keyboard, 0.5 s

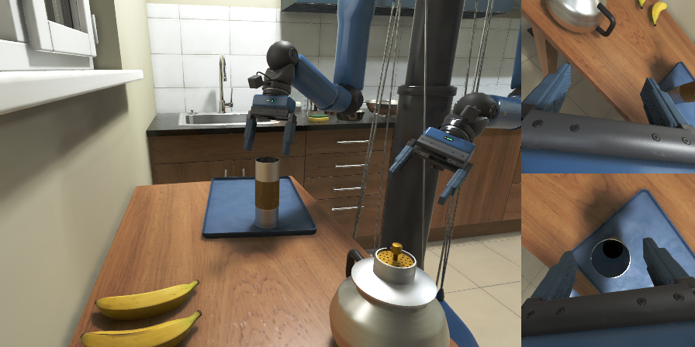R 15 181 765, -16 93 -34, -91 -1 42, 88. L 312 216 610, -67 59 -45, -69 -27 67, 94. Camera 387, 0 31 95, 100 0 0

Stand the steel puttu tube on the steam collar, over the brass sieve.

R> f39 x8
